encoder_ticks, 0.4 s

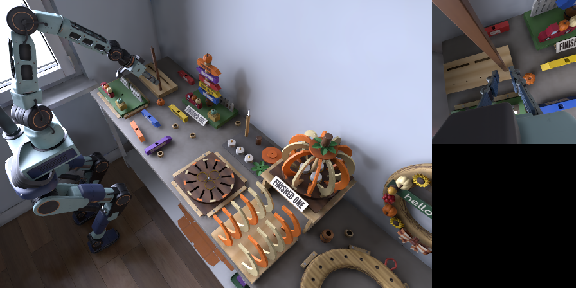R joints -23 19 -22 119 23 12 -16, 585 34 110, 54 1 -84, -1 -100 -1, 30. Torso joints 221. Base. Camera 90 -1091 1053, 39 49 -78, 77 -64 -1
1783,2264,1803,3402,2313,2181,1866,30,221,0,0,2048

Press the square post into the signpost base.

1860,2334,1882,3365,2350,2143,1827,30,221,0,0,2048
